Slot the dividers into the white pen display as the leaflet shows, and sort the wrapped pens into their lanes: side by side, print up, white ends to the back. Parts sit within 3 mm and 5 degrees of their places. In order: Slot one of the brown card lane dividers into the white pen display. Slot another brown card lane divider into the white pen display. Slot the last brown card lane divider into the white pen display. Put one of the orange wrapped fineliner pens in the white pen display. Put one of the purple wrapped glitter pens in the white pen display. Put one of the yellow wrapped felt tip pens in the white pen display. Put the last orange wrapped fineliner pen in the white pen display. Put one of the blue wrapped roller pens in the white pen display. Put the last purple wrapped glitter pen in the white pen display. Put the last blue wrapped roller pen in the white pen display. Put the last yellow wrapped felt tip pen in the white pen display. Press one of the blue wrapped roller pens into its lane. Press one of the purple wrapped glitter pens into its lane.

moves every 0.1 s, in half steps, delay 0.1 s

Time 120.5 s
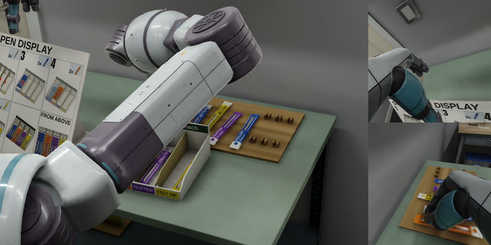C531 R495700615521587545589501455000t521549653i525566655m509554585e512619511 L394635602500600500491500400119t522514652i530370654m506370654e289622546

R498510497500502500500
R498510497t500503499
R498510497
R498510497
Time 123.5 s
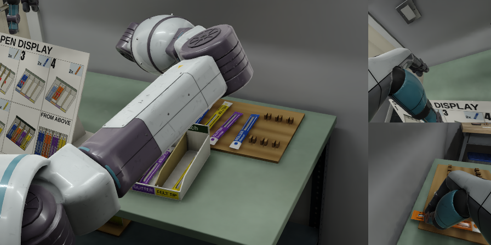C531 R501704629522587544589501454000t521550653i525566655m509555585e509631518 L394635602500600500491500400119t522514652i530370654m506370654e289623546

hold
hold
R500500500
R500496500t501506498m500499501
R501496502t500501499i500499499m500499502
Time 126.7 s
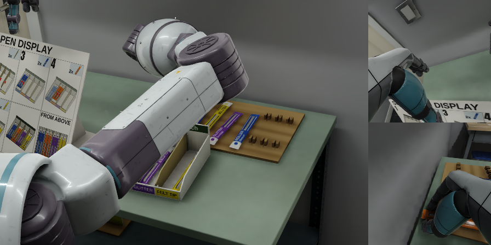C531 R504707635521586546590501456015t521533654i523583655m509554592e507636520 L394635602500600500491500400119t522514652i530370654m506370654e289622546

Ri501494500
Rt500507500i501493500
R500500500t500504499i501496499
Rt500509497i501491497m500500497
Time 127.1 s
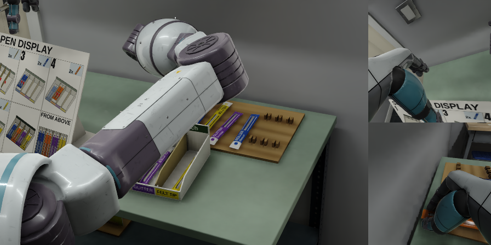C531 R504707635521586546590501456007t521539654i523578656m509554592e507635520 L394635602500600500491500400119t522514652i530370654m506370654e289622546

Rt501514495i502486495m500499496
Rt501515495i502485495
Rt502516496m500500496
Rt502516496m500500496
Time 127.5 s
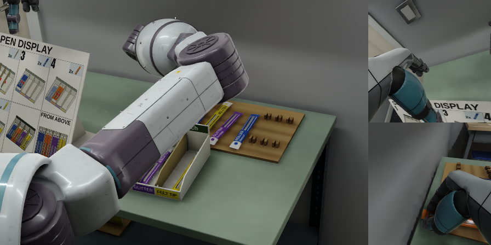C531 R504707635521586546590502456005t521539653i524577655m509553589e507636520 L394635602500600500491500400119t522514652i530370654m506370654e289622546

Rm500500496
Rm500500496
hold
R500496500m500500496
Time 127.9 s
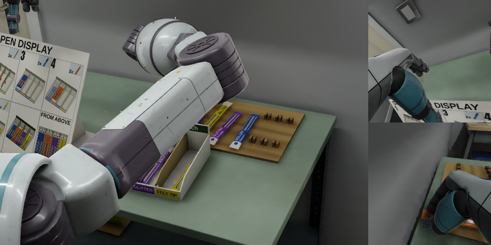C531 R504707635521586546590502456005t521540654i524577655m509554584e507636520 L394635602500600500491500400119t522514652i530370654m506370654e289622546

R499474498
R499448498
R498422497m500501498
R495412493
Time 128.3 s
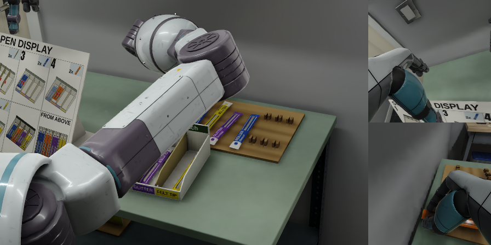C531 R504701635521586546590502456005t521540654i524577655m509554580e507631518 L394635602500600499491499400119t522514652i530370654m506370654e289622546

R496404491498498501500
R494406485500492500500
R488410469502476499500
R481420448503458498500e570464415
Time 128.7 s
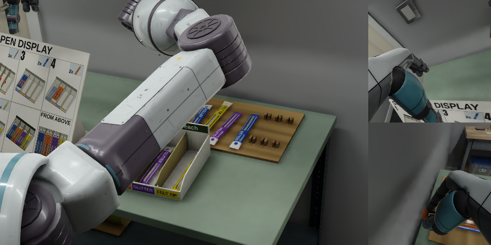C531 R502681632519586547591502459006t521540654i524577655m509555579e511621512 L394635602500600499491499400119t522514652i530370654m506370654e289622546

R475446428506440501500e598484384
R471476416507426503500e612510362
R468494411508418504500e611532351
R466502412508416504500e604550344
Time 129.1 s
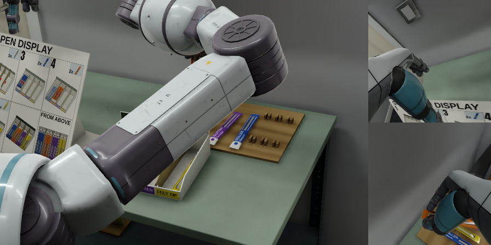C531 R496672618498584554600501502006t521540654i524577655m509555579e532621487 L394634602500600500491500400119t522514652i530370654m506370654e289622546

R464502413509416506500e589564347
R465502415507414507500
R465500415507414510500
R468500418507416510500t503516495i502486496m500501500
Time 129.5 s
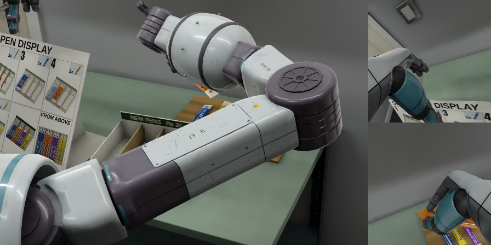C531 R488672600466581547582502557006t521540654i524577655m509555579e547633458 L394635602500600500491500400119t522514652i530370654m506370654e289622546

R468502425505422511500
R471502433505428511500
R471500437504432512500
R474500440502432511500
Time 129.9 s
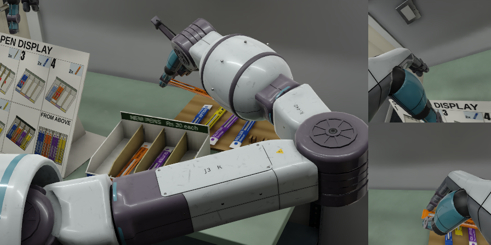C531 R480672584442578525542502591006t521540653i523577655m509556579e552643442 L394635602500600500491500400119t522514652i530370654m506370654e289622546

R472500442501432512500
R470502438500430510500
R466500436498428511500e500506514
R464498433496424512500e497502534
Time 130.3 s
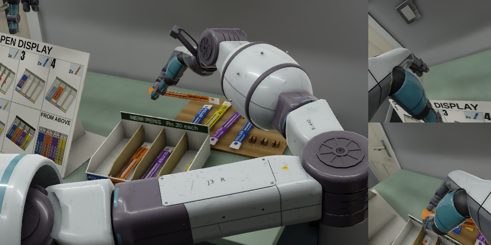C531 R474672570433575495496503600006t521540653i523577655m509556579e552645440 L394635602500600500491500400119t522514652i530370654m506370654e289622546

R458500429496418512500
R456500426494416512500
R453500425492416510500
R454500430491420508500
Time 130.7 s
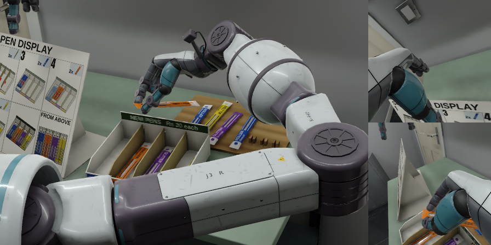C531 R466672553442570458444503583006t521540653i523577655m509556579e550643450 L394635602500600500491500400119t522514652i530370654m506370654e289622546

R457500435490424507500e478486588
R467500448492440506500
R476502465493458505500
R488500482497476502500
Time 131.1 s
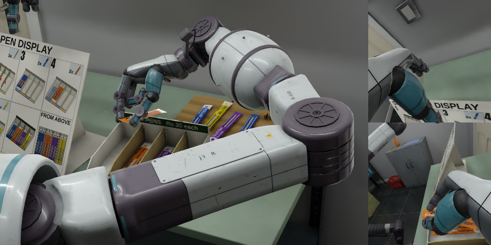C531 R459672540465566434413502549006t521540653i523577655m509556579e547641463 L394635602500600500491499400119t522514652i530370654m506370654e289622546

hold
R499500498497498499500
hold
hold
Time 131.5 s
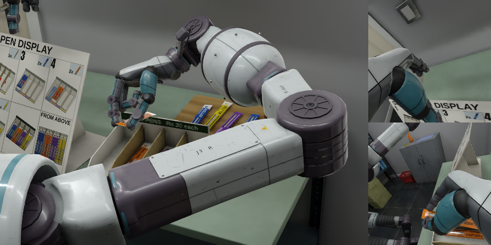C531 R458671538469565430409503542006t521540653i523577655m509556579e546640465 L394635602500600500491500400119t522514652i530370654m506370654e289622546

R503516501
R507536503
R508554504503500501500
R507562503
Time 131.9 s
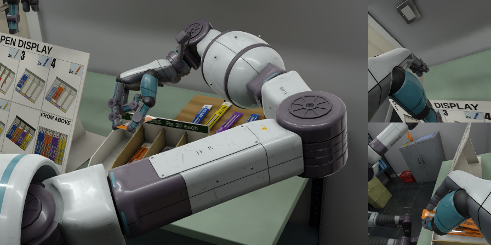C531 R459676538469565430409503542006t521540653i523577655m509556579e546642465 L394635602500600500491500400119t522514652i530370654m506370654e289622546

R506566501
R503564501
R500558500
R500546500
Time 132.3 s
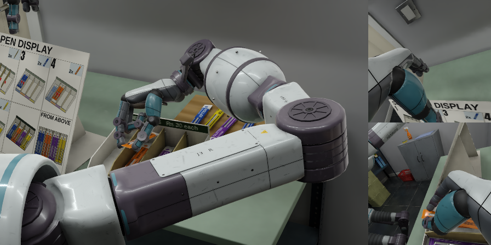C531 R460689539469565431409502542006t521540653i523577655m509556579e546645466 L394635602500600500491500400119t522514652i530370654m506370654e289622546

R500534500
R500524500
R500514500
hold
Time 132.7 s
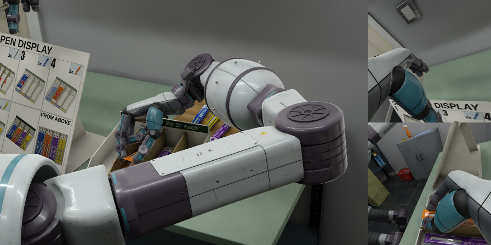C531 R460696539469566431409502542006t521540653i523577655m509556579e546646466 L394635602500600500491500400119t522514652i530370654m506370654e289622546

hold
hold
R498496501
R499494503502498499500
hold
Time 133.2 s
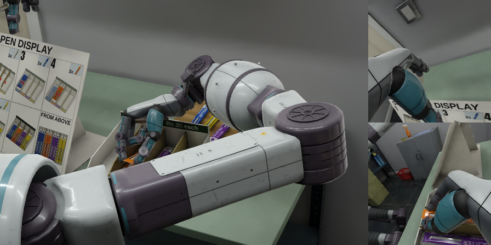C531 R460696539469566431409502542006t521540653i523577655m509556579e546646467 L394635602500600500491500400119t522514652i530370654m506370654e289622546

hold
hold
Rt503512497i502489497
Rt501504499i501496499
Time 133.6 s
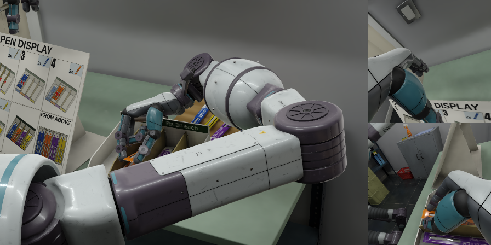C531 R460695539470566431409502542006t522540653i523577655m509556579e546645467 L394635602500600500491500400119t522514652i530370654m506370654e289622546

Rt500499500i500501500
hold
Rt500499500
Ri500501500
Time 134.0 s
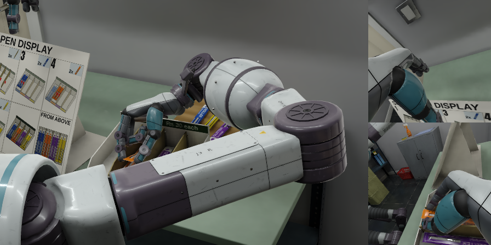C531 R460695539470566431409502542009t522538654i523579655m509556579e546645467 L394635602500600500491500400119t522514652i530370654m506370654e289622546

Rt500497500i500503500
Rt500494499i499506499m500499504
Ri499504500m500500507
Rt500497500i500501500m500500507
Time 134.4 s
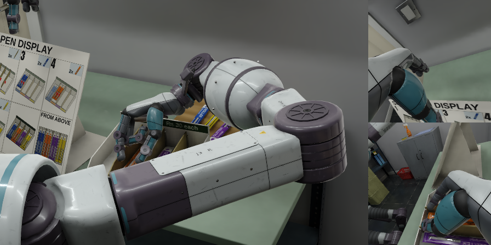C531 R460695539470566431409502542016t522533653i523584655m509555582e546645467 L394635602500600500491500400119t522514652i530370654m506370654e289622546

Ri500499500m499500508
Rt500501500m499501504
Rt500501500m500500503
Rm500500502
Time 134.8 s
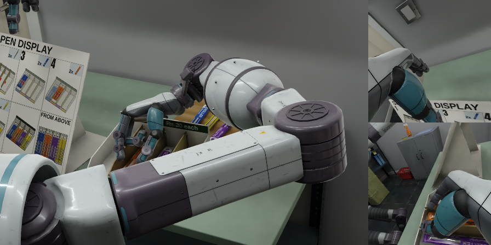C531 R460695539470566431409502542016t522533653i523583655m509555590e546645467 L394635602500600500491500400119t522514652i530370654m506370654e289622546

hold
R500496500t500501500i500499500m500499503
R501476502t500505500i500496500
R503452505502500499500e502492496
R512426518511500495500t500505500i501496500e501486494
R523416533520502491500t500504500i501496500e500476493
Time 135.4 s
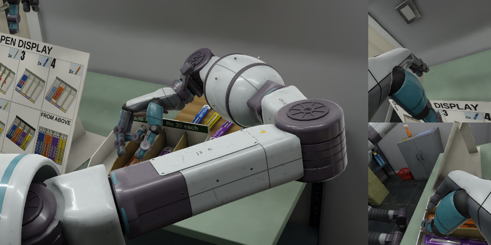C531 R460689540471567432409502542009t522537653i523580655m509554593e546644466 L394635602500600500491499400119t522514652i530370654m506370654e289623546

R536420556533502487500t500504500i501496500
R548438569541500482500t500504500i500496500
R553450577546500478500t500504500i500496500
R556458581547500480500t499504500i500496500
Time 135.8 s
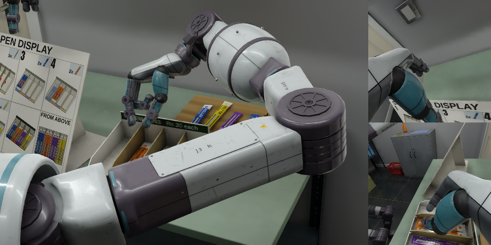C531 R467676550476582447410501543003t522541653i524576655m509554593e545639466 L394635602500600500491500400119t522514652i530370654m506370654e289622546

R557474582545500481500t499504500i500496500
R558490584541500482500t500504500i501496500
R559508586535500483500t500505500i500495500
R559524586530500487500t500505500i500495500e493508522
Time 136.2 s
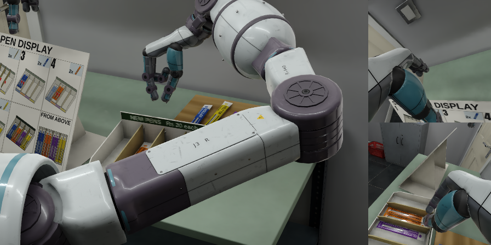C531 R480670570488597478410499544000t521546653i524570655m509554593e544634469 L394635602500600500491500400119t522514652i530370654m506370654e289622546

R557540582525500490500t500504500i500495500
R553552577520500491500t500502499i500497499
R546566568519500492500t501508497i502492497m500500498
R539578556514500493500m500499496
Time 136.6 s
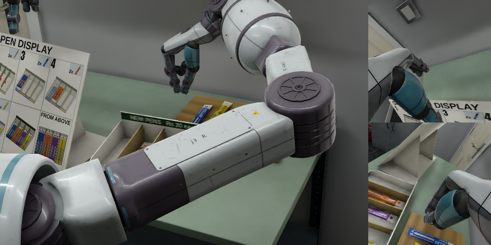C531 R490677586494599492410498543000t521549654i525567655m509554593e542636474 L394635602500600500491500400119t522514652i530370654m506370654e289622546

R526588538511500495500t500505499i500496499
R516590523507500495500i500496499m500500496
R510576510505500497500t500504499i500496499m500500497
R504552502i501496499m500501497
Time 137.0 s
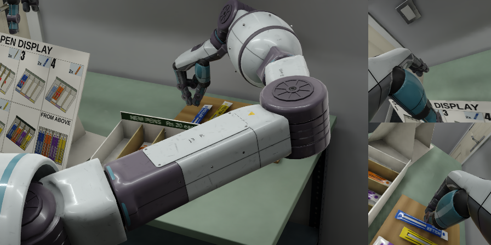C531 R496695595497600499410498543000t521550653i525567655m509554588e541641478 L394635602500600500491500400119t522514652i530370654m506370654e289622546

R502528499t501503499
hold
Ri501497499
hold
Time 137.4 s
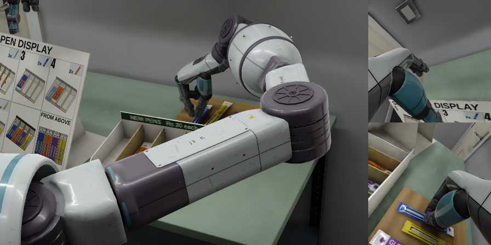C531 R496700595498600500410498543000t521550653i526567655m509554586e541642477 L394635602500600500491500400119t522514652i530370654m506370654e289622546

hold
R499504503t500503499i500497499
R501508504
R501510504
R499510503
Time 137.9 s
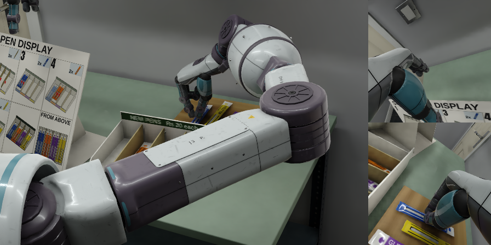C531 R497701596498600500410498543000t521550653i525567655m509554586e541642478 L394635602500600500491500400119t522514652i530370654m506370654e289622546

R498510501
R500508500
R500508500
R500508500
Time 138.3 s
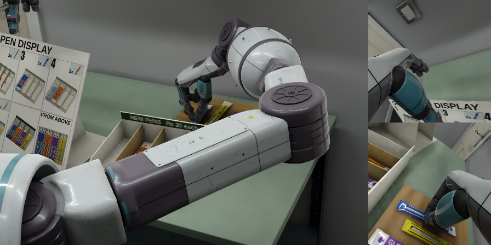C531 R496703596498600501410498543000t521550653i525567655m509554586e541643478 L394635602500600500491500400119t522514652i530370654m506370654e289622546

R500508500
R500506500
R500500500t501508497i502493498
Rt501513495i502487495m500500498
Rt501514495i502486495m500500496
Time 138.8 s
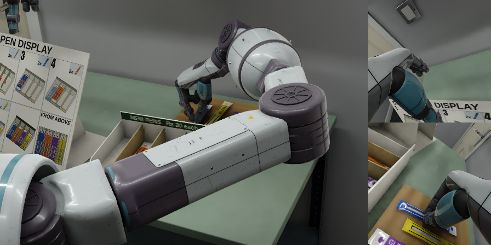C531 R496703596498600501410498543000t521551653i526566655m509554586e541643478 L394635602500600500491500400119t522514652i530370654m506370654e289622546

hold
Rt501510497i501490497m500500497
Rt501509497i501491497m500501499
Rt501507498i501494498m500501498
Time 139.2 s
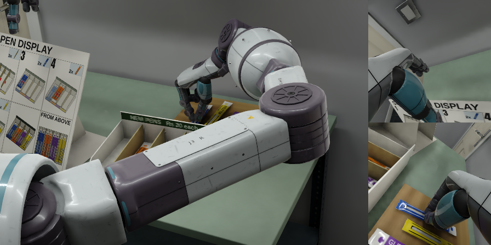C531 R496704596498600501410498543000t521551653i525565655m509555581e541643478 L394635602500600500491500400119t522514652i530370654m506370654e289622546

R502502499t501503499i501498499m500501499
Rt501502499m500500501
R500502500i501498499m500499503
Rt501507498i501493498m500499504
Rt502513496i502487496m500500501
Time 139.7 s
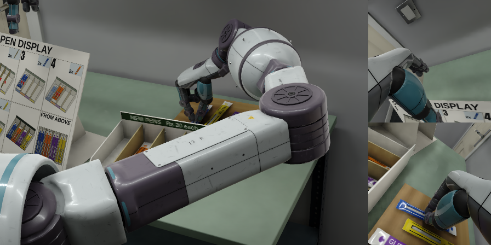C531 R496704596498600501410498543000t521550653i526566655m509555582e541643478 L394635602500600500491500400119t522514652i530370654m506370654e289622546

Rt502514495i502486495m500501498
R498502501500506500500m500500497
R493502505500512500500i501487495m500500497
R489502505501520502500t501510497i500492497
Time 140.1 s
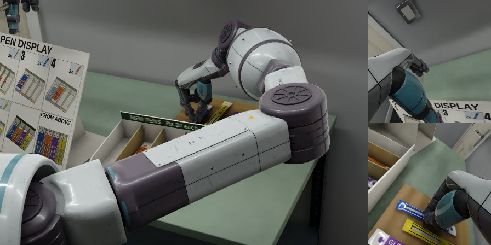C531 R496704596498600500411498546000t521551653i527564655m509555581e541643478 L394635602500600500491500400119t522514652i530370654m506370654e289622546

R486502507501522502500t501506499i499495499m500500501
R484502509502526499500m500500503
R484502511502528499500t502507498i501494498m500500504
R482502512500530500500t502507498m500500503
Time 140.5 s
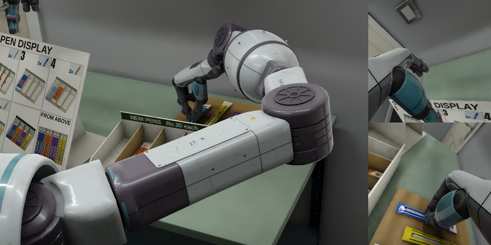C531 R493704598498600501420498560000t520550653i525565655m509555582e542641475 L394635602500600500491500400119t522514652i530370654m506370654e289622546

R483502514500532500500m500500503
R482502517503534501500
R482502517503536501500
R484502516500534500500
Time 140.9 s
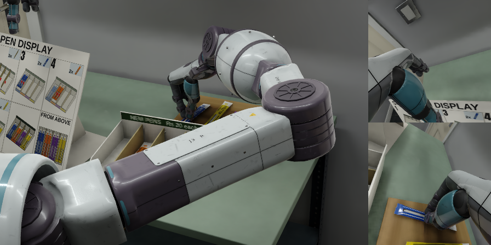C531 R490704601498600502436497577000t520550653i525565655m509555585e542638475 L394635602500600500491500400119t522514652i530370654m506370654e289622546

R485502517500532500500
R488502518502530499500
R490502517502526499500
R493502515502524499500e496492505
